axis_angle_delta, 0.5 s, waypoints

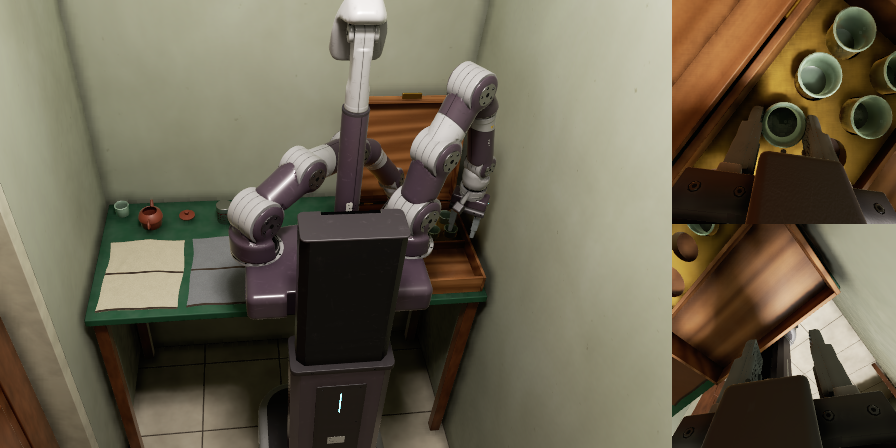R 181 -382 210, -1 1 -100, -50 -87 -1, 51. L 423 -306 50, 22 -42 -88, -88 -47 0, 43. Base. Camera -1055 196 1350, 74 -13 -66, -13 -99 6

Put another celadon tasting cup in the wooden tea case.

right position: 0.0 0.0 0.0; rotation: -1.00 -0.04 0.02 0.1
left position: 0.0 0.1 0.0; gripper: 5.8
base: 0.0 0.0 0.0
